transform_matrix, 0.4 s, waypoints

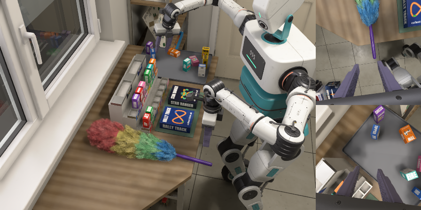R 430 -474 174, 16 -18 -97, -99 -10 -14, 48. L 397 222 197, 0 0 -100, -45 -89 0, 50. Base. Camera 784 1121 1255, -15 -72 -67, -98 21 -1
right matrix: 0.067 -0.985 0.158 0.430 -0.979 -0.096 -0.182 -0.474 0.194 -0.142 -0.971 0.174; gripper: 0.048
left matrix: 0.893 -0.450 0.001 0.397 -0.450 -0.893 -0.005 0.222 0.003 0.004 -1.000 0.197; gripper: 0.050
base: 0.000 0.000 0.000

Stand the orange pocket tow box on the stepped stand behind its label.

right matrix: 0.452 -0.850 0.270 0.339 -0.788 -0.522 -0.325 -0.605 0.418 -0.066 -0.906 0.149
left matrix: 0.893 -0.450 0.002 0.397 -0.450 -0.893 -0.003 0.222 0.003 0.002 -1.000 0.197
